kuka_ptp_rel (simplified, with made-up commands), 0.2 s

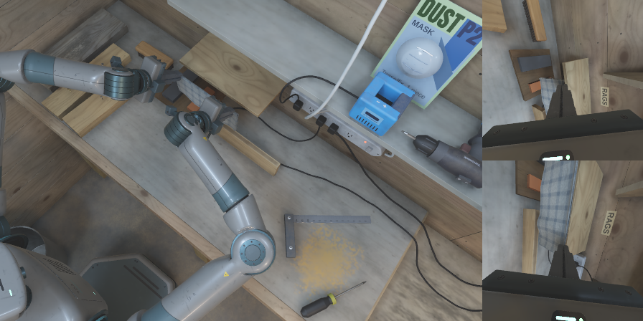R joints 108 20 -86 94 61 -85 -16, 775 -44 231, 75 0 -66, 66 -1 75, 3. L joints 121 34 -106 101 -110 68 -17, 774 169 231, 75 0 -66, 66 0 75, 3. Torso joints 619. Base. Camera 318 -373 1193, 34 19 -92, 61 -79 6

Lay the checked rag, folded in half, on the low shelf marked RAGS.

R: PTP_REL {A1 -0.86, A2 -1.22, A3 -0.63, A4 -5.03, A5 -1.99, A6 3.24, A7 -2.65}
R: GRIP(0.0)
L: PTP_REL {A1 -1.75, A2 -1.87, A3 -0.16, A4 -5.39, A5 -1.30, A6 -2.55, A7 -2.15}
L: GRIP(0.0)
